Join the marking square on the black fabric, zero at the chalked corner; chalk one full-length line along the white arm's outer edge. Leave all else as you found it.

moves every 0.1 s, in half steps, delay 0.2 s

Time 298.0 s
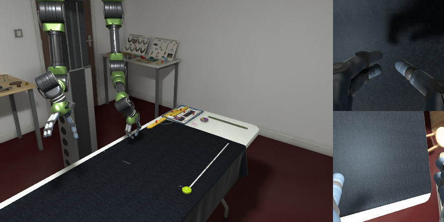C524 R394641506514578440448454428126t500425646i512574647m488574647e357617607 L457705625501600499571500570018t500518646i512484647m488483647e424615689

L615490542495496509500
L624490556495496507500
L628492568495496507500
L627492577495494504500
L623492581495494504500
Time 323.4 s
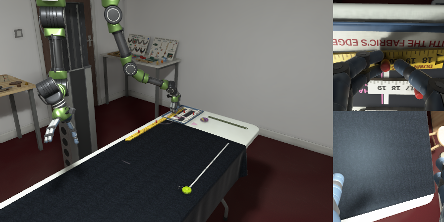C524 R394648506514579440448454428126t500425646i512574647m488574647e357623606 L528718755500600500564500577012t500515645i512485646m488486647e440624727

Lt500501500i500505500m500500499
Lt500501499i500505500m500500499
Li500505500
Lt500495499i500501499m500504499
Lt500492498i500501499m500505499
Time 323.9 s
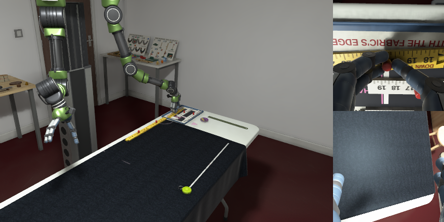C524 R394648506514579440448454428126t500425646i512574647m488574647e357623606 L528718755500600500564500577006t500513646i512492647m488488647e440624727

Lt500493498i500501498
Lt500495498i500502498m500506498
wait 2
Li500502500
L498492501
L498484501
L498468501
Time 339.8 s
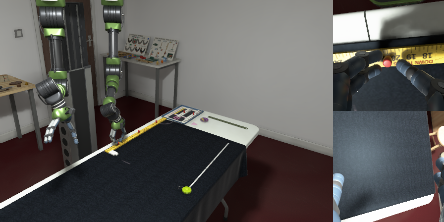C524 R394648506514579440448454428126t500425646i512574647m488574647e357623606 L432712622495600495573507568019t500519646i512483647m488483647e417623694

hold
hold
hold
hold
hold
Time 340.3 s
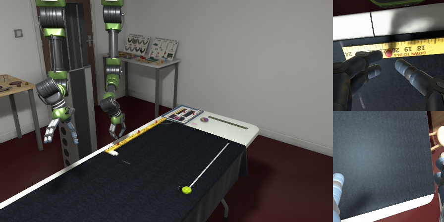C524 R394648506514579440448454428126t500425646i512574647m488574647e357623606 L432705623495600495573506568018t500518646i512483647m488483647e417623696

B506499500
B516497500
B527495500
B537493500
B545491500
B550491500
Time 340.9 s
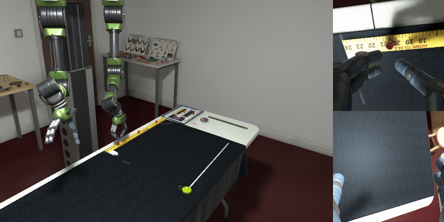C524 R397647502515578440448454428126t500425646i512574647m488574647e361623602 L436705619496600495573506568018t500518646i512483647m488483647e421623691

B553491500
B552490500
B549490500
B544492500
B537494500
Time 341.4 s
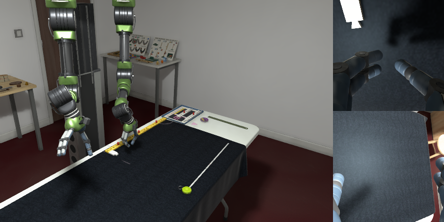C524 R419648479514579440448454428126t500425646i512574647m488574647e383623578 L457706596495600496573507568018t500518646i512483647m488483647e443623667

B527495500
B516497500
hold
hold
hold
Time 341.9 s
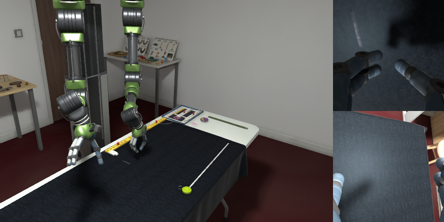C524 R430649468514579440448454428126t500425646i512574647m488574647e392623569 L468706585495600496573507568018t500518646i512483647m488483647e452624659

hold
hold
hold
hold
hold
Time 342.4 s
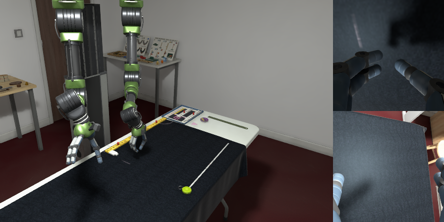C524 R429648469514579440448454428126t500425646i512574647m488574647e392623569 L467705585495600495573506568018t500518646i512483647m488483647e452623658

hold
L520488504498498501500
L544480504499498503500
L575472504498496505500
L597470509496494506500
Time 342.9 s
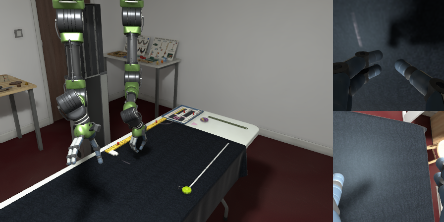C524 R429648468514579440448454428126t500425646i512574647m488574647e392623569 L468705585495600495573507568018t500518646i512483647m488483647e452624659

R501498502 L616470516495492507500
L628472523494492505500
L634474534495492504500
L635476542495492503500
L632478550495492503500
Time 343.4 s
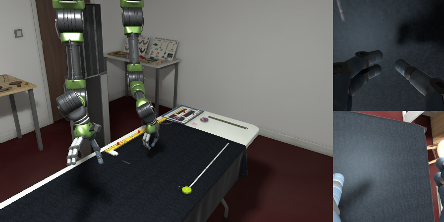C524 R429648468514579440448454428126t500425646i512574647m488574647e392623569 L488700587491599492569512571018t500518646i512483647m488483647e458624660

L631480557494492501500
L628482563496492500500
L625486571496492500500
L619488578
L616490584497494499500
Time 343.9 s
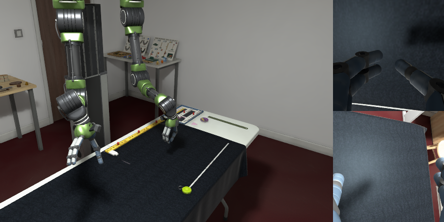C524 R429648468514579440448454428126t500425646i512574647m488574647e392623569 L515695597489599488565517574018t500518646i512483647m488483647e464624663

L610490592496494497500
L605492599498492496500
L600496603498494496500
L594496608498494496500
L589498613500494496500
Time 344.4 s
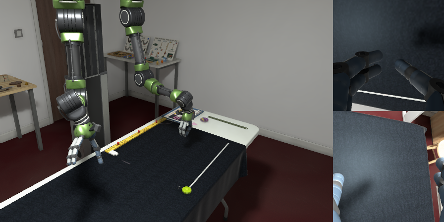C524 R429648468514579440448454428126t500425646i512574647m488574647e392623569 L538693614489598485562518577018t500518646i512483647m488483647e470623667

L583500618500494496500
L577502620500494496500
L571502626501494497500
L566504628503494496500
L560506631503494496500
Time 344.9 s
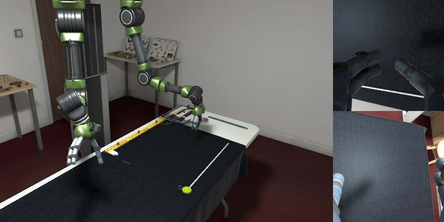C524 R429648468514579440448454428126t500425646i512574647m488574647e392623569 L557693637492598484559518579018t500518646i512483647m488483647e475623672

L552506632504494494500
L547508635504494494500
L539510637505494496500
L533510639505494496500
L525512641506494495500
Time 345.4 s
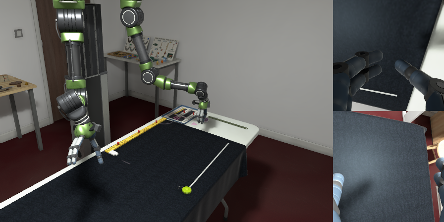C524 R429648468514579440448454428126t500425646i512574647m488574647e392623569 L569695663495599485556516582018t500518646i512483647m488483647e479623678

L519512642507494497500
L512514641507494497500
L507514641507494497500
L499516642507494497500
L495516642507494497500
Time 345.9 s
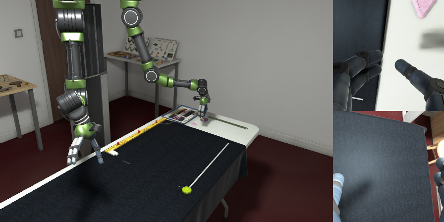C524 R429648468514579440448454428126t500425646i512574647m488574647e392623569 L574698695497599488552511585018t500518646i512483647m488483647e482622686

L488518641510494498500
L482520639510494498500
L475522638510494498500
L470522636508494498500
L467522626508494498500
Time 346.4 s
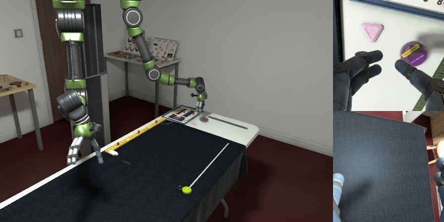C524 R429648468514579440448454428126t500425646i512574647m488574647e392623569 L573701721499600493549507587018t500518646i512483647m488483647e483621692

L467522611508494498500
L471524587508496498500
L476520565
L484514541504498500500
hold
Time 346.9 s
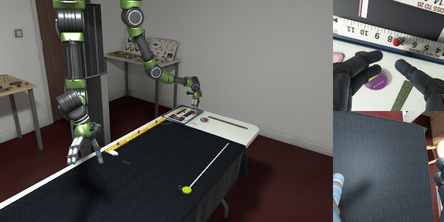C524 R429648468514579440448454428126t500425646i512574647m488574647e392623569 L567706745500600498546502589018t500518646i512483647m488483647e484620699

hold
hold
hold
hold
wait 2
L497498499
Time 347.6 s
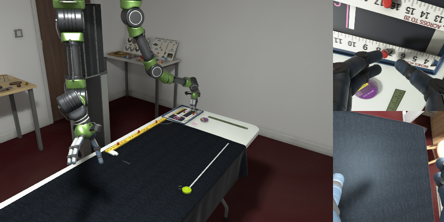C524 R429648468514579440448454428126t500425646i512574647m488574647e392623569 L565708750500600500545500589018t500518646i512483647m488483647e485620701

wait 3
L497516499
L496534497500502500500
L496544497
L496544497
L497536499
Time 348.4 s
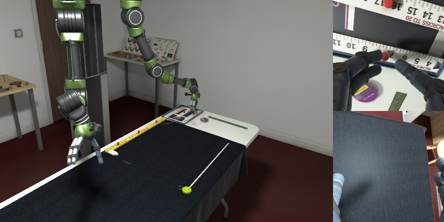C524 R429648468514579440448454428126t500425646i512574647m488574647e392623569 L565711750500600500545500589018t500518646i512483647m488483647e485619701

L498526501
L498516501
L498508501
L498504501
hold
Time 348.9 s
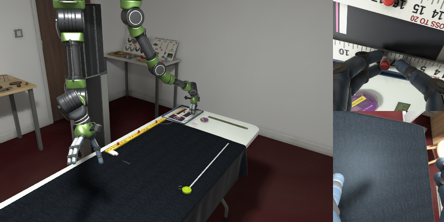C524 R429648468514579440448454428126t500425646i512574647m488574647e392623569 L565718750500600500546500589018t500518646i512483647m488483647e490617703

hold
Lt500495500i500504500m500505500
Li500505500
Lt500495500i500505500m500506500
Lt500495500i500505500m500506500
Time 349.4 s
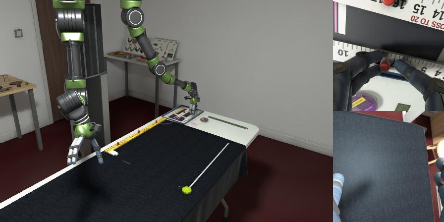C524 R429648468514579440448454428126t500425646i512574647m488574647e392623569 L565718750500600500546500589011t500514646i512486647m488486647e490617704

Lt500495500i500505500m500506500
Lt500500499i500506500m500501499
Lt500500499i500506500
Lt500495498i500502499m500505498
Lt500491497i500502498m500508498
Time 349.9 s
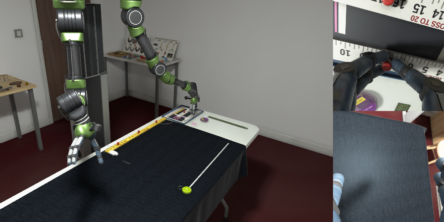C524 R429648468514579440448454428126t500425646i512574647m488574647e392623569 L565718750500600500546500589005t500513646i512493647m488488647e490617704

Lt500493499i500500499m500506499
hold
Lt500495498i500501499m500506498
hold
hold
L497498499
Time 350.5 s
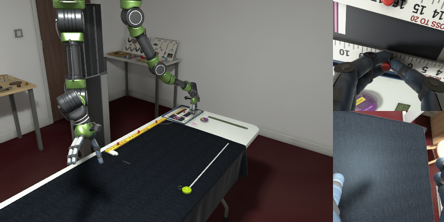C524 R429648468514579440448454428126t500425646i512574647m488574647e392623569 L565718750500600500546500589003t500511646i512493646m488489648e490617704

L497492499
L497484499
L498468501m500507497
L498452501
L498436501
L498432501t500494498
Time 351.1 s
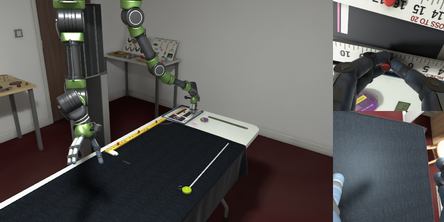C524 R430648468514579440448454428126t500425646i512574647m488574647e392623569 L565716750500600500546500589002t500511646i512493646m488489648e488618703

L498446501i500502499m500508497
hold
hold
hold
hold
